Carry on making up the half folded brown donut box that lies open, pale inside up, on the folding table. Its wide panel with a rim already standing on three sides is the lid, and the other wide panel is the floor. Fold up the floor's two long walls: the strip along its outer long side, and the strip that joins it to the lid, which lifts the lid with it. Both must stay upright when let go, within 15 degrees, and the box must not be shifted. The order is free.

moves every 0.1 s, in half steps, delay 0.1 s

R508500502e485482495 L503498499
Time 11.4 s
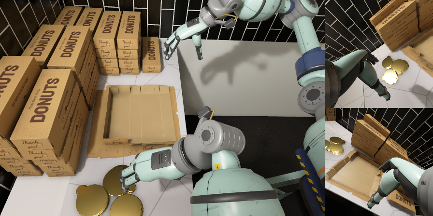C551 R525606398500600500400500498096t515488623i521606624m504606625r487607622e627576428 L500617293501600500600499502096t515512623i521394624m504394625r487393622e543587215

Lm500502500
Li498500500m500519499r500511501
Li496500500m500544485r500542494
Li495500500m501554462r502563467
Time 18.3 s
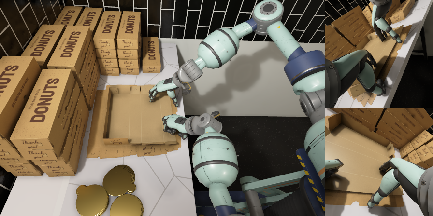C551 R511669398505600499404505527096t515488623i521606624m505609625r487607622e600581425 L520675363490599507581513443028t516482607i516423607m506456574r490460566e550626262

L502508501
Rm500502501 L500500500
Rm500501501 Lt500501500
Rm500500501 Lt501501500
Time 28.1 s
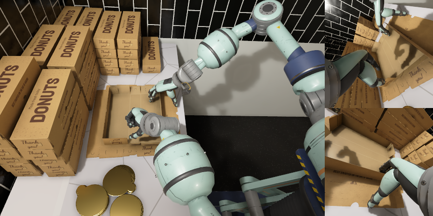C551 R510669398504600499404504526096t515488623i521606624m504606625r487607622e600581425 L478654347446584495511501401018t515476625i515431625m506456574r490460566e543606253

L470558492496508503500
L478550494
L488536497
L496518498
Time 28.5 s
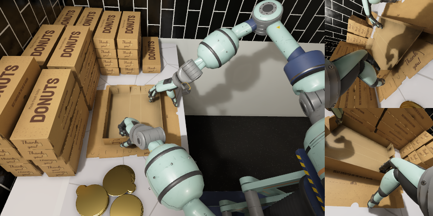C551 R510669398504600499404504526096t515488623i521606624m504606625r487607622e601581425 L472664346445583496507500400018t515476625i515431625m506456574r490460566e545612256

hold
L507498499
hold
hold
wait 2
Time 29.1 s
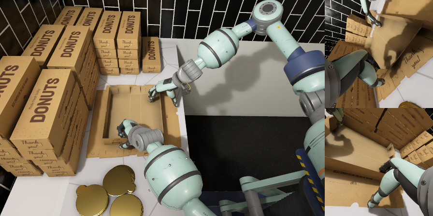C551 R510669398504600499404504526096t515488623i521606624m504606625r487607622e601581425 L471665346445583496507500400018t515476625i515431625m506456574r490460566e545613257

L505496498
hold
L505498498
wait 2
Lt500494500i500503500
Lt500493500i500504500
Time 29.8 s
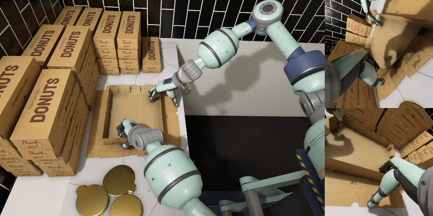C551 R510669398504600499404504526096t515488623i521606624m504606625r487607622e601581425 L471665346445583496507500400018t515476625i515431625m506456574r490460566e545613257

Lt500493499i500504500
Lt500494499i500504500
Lt500495500i500504500
Lt500497500i500504500
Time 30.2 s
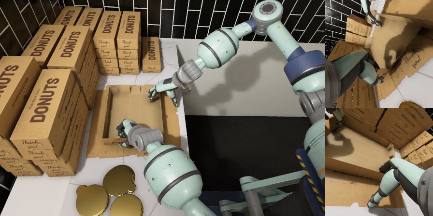C551 R510669398504600499404504526096t515488623i521606624m504606625r487607622e601581425 L471665346445583496507500400008t515468624i515435625m506456574r490460566e545613257

Lt500497500i500505500
Rm500491502 Lt500496500i500505500
Li500505500
Lt500496500i501505500
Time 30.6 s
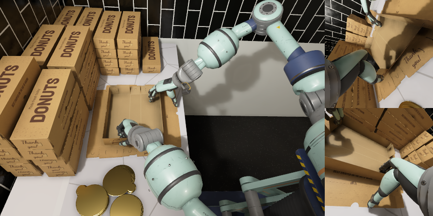C551 R510669398504600499404504526096t515488623i521606624m504606625r487607622e601581425 L471665346445583496507500400000t515464624i516440625m506456574r490460566e545613257

Lt500496500i501505500
Lt500496500i500500499
L508496497499498502500t500499500i500503499
L512492499500498504500t500500499i500504499m500500498r500500498
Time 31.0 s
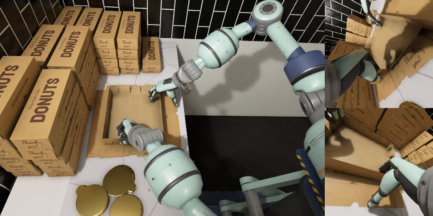C551 R510669398504600499404504526096t515488623i521606624m504606625r487607622e601581425 L471665346445583496507500400000t515459624i516443626m506456574r490460566e545613257

L517486502500500509500t500499499i501505499m500500497
Rm501492502 L520482501499500511500i501505499r500500497
L522476500499500511500m500500498e495488491
L527474500499500511500
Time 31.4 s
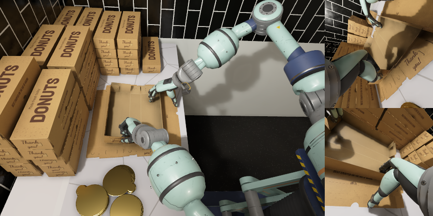C551 R510669398504600499404504526096t515488623i521606624m504606625r487607622e601581425 L473662346440580495508500400000t515458624i516445626m506456572r490460564e544612254

L529476501498498513500
Rm500492502 L532478502498498513500e500516491
L535480501500500513500e499524488
L535484501499500515500
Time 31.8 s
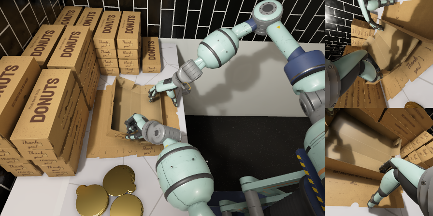C551 R510669398504600499404504526096t515488623i521606624m504606625r487607622e601581425 L478657347433574494509500400000t515459624i516445626m506456571r490460563e543610250

L537488502497500514500
L538492503498500513500
L540494504498500513500
L540498504497500514500
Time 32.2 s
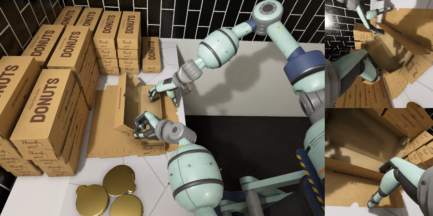C551 R510669398504600499404504526096t515488623i521606624m504606625r487607622e601581425 L485654347425566494509501400000t515459624i516445626m506456570r490460563e542612247

L538502503497500514500
L538504503498500513500
L534506503499500511500e506534501
Rm500493502 L530508503499500511500e508540502
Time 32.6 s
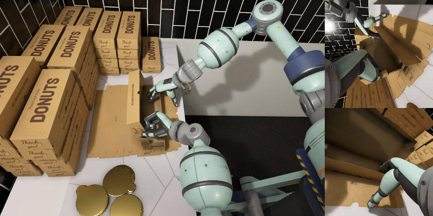C551 R510669398504600499404504526096t515488623i521606624m504606625r487607622e600581425 L493653348419558493508500400000t515459624i516445626m506456570r490460563e543615246

L523508502498500508500e506528501
L517506502499500506500e504516502
L513504502e504514502
Li500503499e502506501
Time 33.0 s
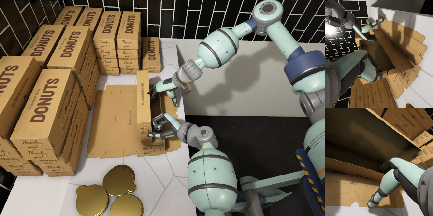C551 R510669398504600499404504526096t515488623i521606624m504606625r487607622e601581425 L498655348415553493508501400000t515459624i516445626m506456570r490460563e544620246

hold
hold
L504502500
L508504502498500499500
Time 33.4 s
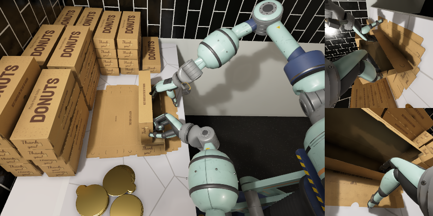C551 R510669398504600499404504526096t515488623i521606624m504606625r487607622e601581425 L498655348415553493508501400000t515459624i516446626m506456570r490460563e544621246

L511504501
L511504501
L508502502
hold
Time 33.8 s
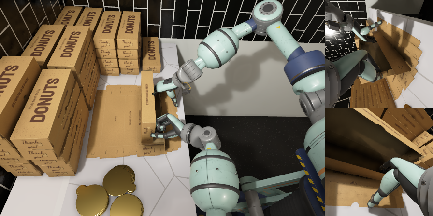C551 R510669398504600499404504526096t515488623i521606624m504606625r487607622e601581425 L500656348415553493508500400000t515459624i516445626m506456570r490460563e544621246

hold
Li500502499
Lt500499500i500501500
L504498502t500501500i500499500
R513510504 L508496502
R516488503m500494502 L523488502t500501500i500499500
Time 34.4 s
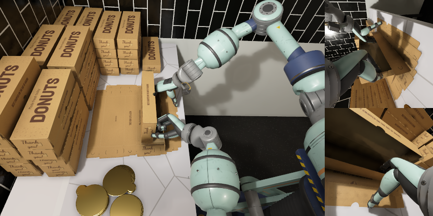C551 R510669398504600499404504526096t515488623i521606624m504606625r487607622e601581425 L501656348415553493508500400000t515459624i516445626m506456570r490460563e544621247

R520460505 L537476502t500502500i500498500
R530432508m500499500e520482501 L543460503499502493500t500504500i499496500
R542418509499502497500m500504499 L543450503501500485500t500508500i499494500m500500502r500500502
R549432508499500497500m500505498e536474500 L532454502501500480500t500510501i499491500
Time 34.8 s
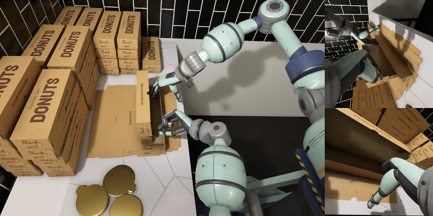C551 R515657399507600498404507527096t515488623i521606624m504602627r487607622e610581428 L509648349419558493508500400000t515464624i516441626m506456571r490460563e543618247

R553454510m500504499e525454490 L519466502500500482500t500512501i499490500m500500502r500500502
R552466512e522444486 L507472499501500485500t500512500i500489500m500500502r500500502e495476497
R550470511e518444482 L507472499501500485500t500512500i500489500e495470496
R549460517e523446480 L509464500502500479500t500512500i500489500e494458495
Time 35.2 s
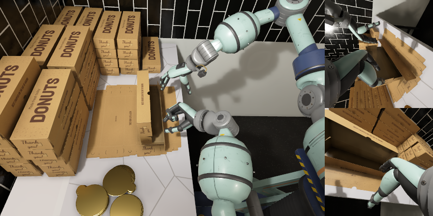C551 R524650401508600498404508527096t515488623i521606624m504606626r487607622e618572426 L511643349426566494508499400019t515477625i515430626m506456574r490460566e543613248

R548444525e532454480 L513456502501500474500t500512500i500489500e495446496
R539444525500498500500e528466484 L511454501501500474500t500511500i500489500e495442496
R529458518 L511458501503500475500t500510500i500490500
R514476511 L509466500503500479500e500460496
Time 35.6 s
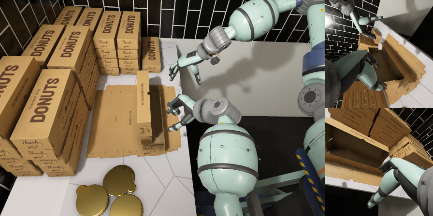C551 R533639406508600498404508526096t515488623i521606624m504606626r487607622e630557419 L514633350441581495508499400043t515492625i515414626m506456574r490460566e542599247

L506476501501500485500e501466498
R504498502 L503484499500500491500e501482498
Le499502497
hold
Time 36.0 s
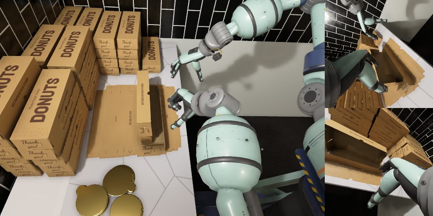C551 R533638407508600497404509526096t515488623i521606624m504606626r487607622e631557419 L515630350447585496508499400047t515496625i515411626m506456574r490460566e542593247

hold
hold
L504500502
hold
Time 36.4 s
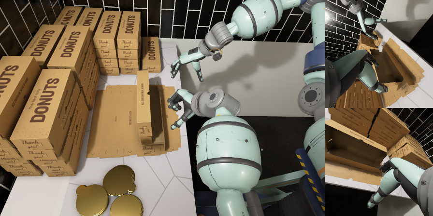C551 R533638407508600498404509526096t515488623i521606624m504606626r487607622e631557419 L515630350447585496507500400048t515496625i515411626m506456574r490460566e542593247

R503498499
hold
hold
hold
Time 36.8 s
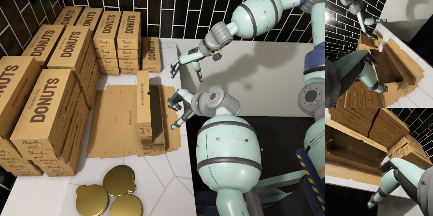C551 R533638407508600498404508526096t515488623i521606624m504606626r487607622e631557419 L515630350447585496507499400048t515496625i515411626m506456574r490460566e542593247

hold
hold
hold
hold
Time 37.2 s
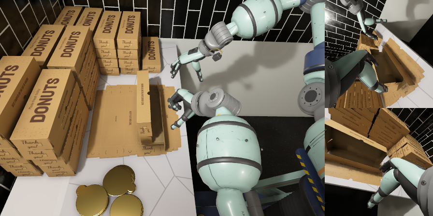C551 R533638407508600498404508526096t515488623i521606624m504606626r487607622e631557419 L515630350447585496507499400048t515496625i515411626m506456574r490460566e542594247

done
